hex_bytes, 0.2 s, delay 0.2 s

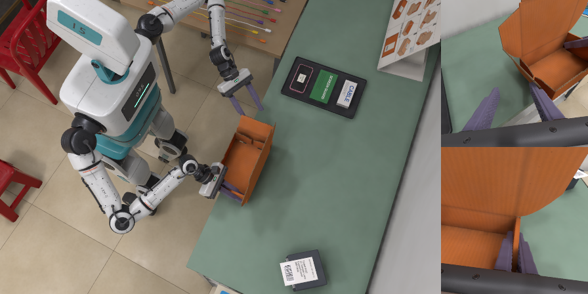R 16 1533 415, 72 62 -31, -41 1 -91, 9. L 65 1450 732, 47 65 -59, -79 1 -62, 65. Base. Camera 2422, -4 93 38, 100 4 0

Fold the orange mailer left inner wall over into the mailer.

800800800800800800FFF8C788E9078578047B37D2800800800
